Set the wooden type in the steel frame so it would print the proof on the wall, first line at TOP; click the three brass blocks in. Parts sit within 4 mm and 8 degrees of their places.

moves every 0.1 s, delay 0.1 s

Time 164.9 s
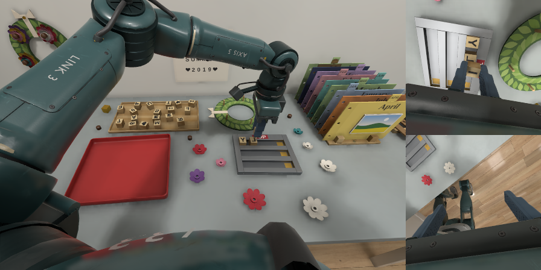C545 R588531272499600499593500464110e610487202 L545597345501600500504500600023e475524326 E521546

L506501498
hold
hold
hold
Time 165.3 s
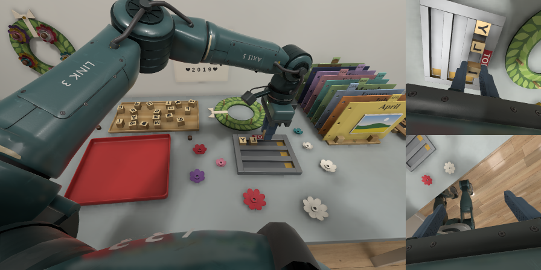C545 R588531272499600499593500464110e610487202 L548598344501600500501500600023e477524325 E521546

L499509501501500500500
L498516501
L496515500
L494510500500499499500
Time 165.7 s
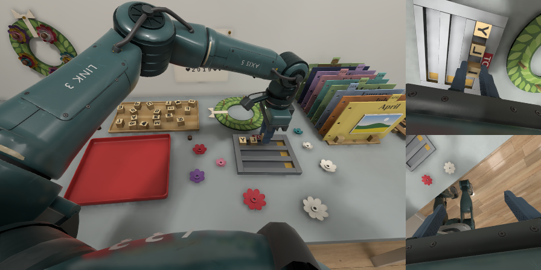C546 R588531272499600499593500464110e610487202 L547603344501600501502499600023e476527326 E521546

L493508500
L493507500500500500500
L494504500
L493501500
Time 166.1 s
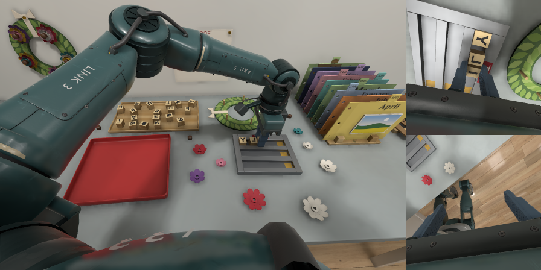C545 R588531272499600499593500464110e610487202 L544606344501600501501499600023e474527327 E521546

L492500501
L492501500
hold
hold
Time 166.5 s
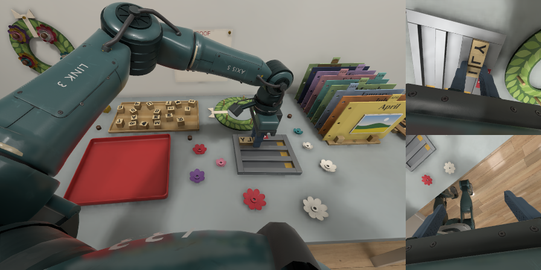C545 R588531272499600499593500464110e610487202 L542606344502600501501499600023e471527328 E521546

L499500500
hold
L499500500500500500510
L499500500500500500507
hold
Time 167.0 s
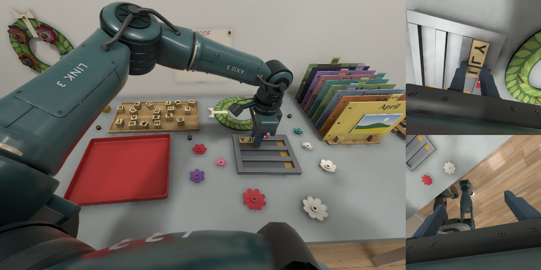C545 R588531272499600499593500464110e610487202 L541606344501600501501499600033e470526328 E521546

hold
hold
hold
L500493500
L499485501
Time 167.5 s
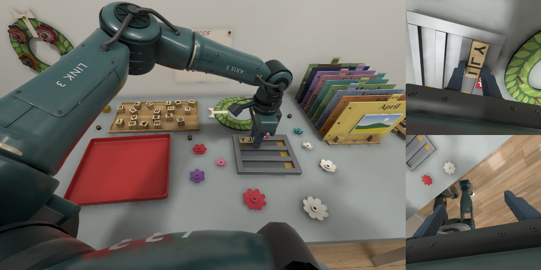C545 R588531272499600499593500464110e610487202 L541605344501600501501499600030e470526328 E521546

L496480502500503500500
L490481504500507500500
L476489510500515500500
L461497516500523501500
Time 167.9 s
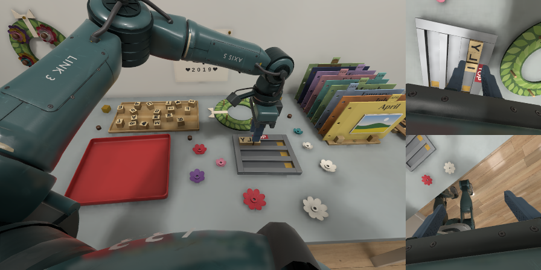C545 R588531272499600499593500464110e610487202 L538598346502600502509498600030e464522329 E521546

L452500520499529501500
L447500521499532501500e454499503
L446501522500533500500e455501501
L446500522500533500500e455502498
